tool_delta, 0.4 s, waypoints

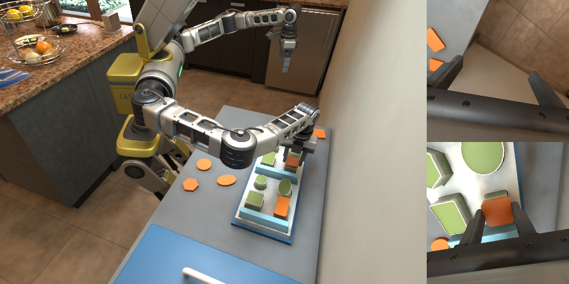R 284 684 644, 0 100 0, 93 0 -37, 45. L 313 535 1106, 0 100 0, 4 0 100, 110. Base. Camera 767, 0 68 74, 100 0 0

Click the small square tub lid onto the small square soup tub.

R500500515500500500490 L500500500 B500500500
